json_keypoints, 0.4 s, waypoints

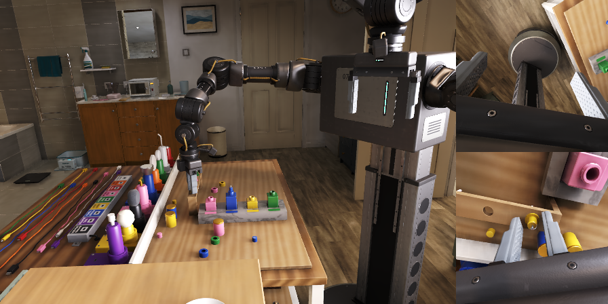R 577 -355 102, 1 0 -100, 12 99 0, 27. L 380 220 433, 0 0 -100, 23 -97 0, 110. Base. Camera 1038 647 580, -50 -81 -30, -84 54 -5
{"right": {"points": [576.6, -355.7, 221.7, 574.4, -378.6, 101.6, 580.2, -332.2, 101.8]}, "left": {"points": [379.4, 219.8, 552.7, 394.9, 156.8, 432.6, 364.6, 283.2, 432.8]}, "base": [0.0, 0.0, 0.000]}

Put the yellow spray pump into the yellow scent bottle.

{"right": {"points": [576.6, -355.6, 221.6, 575.9, -366.5, 101.5, 578.7, -344.1, 101.6]}, "left": {"points": [379.5, 219.9, 552.5, 395.0, 157.0, 432.4, 364.7, 283.4, 432.7]}, "base": [0.1, 0.0, 0.000]}
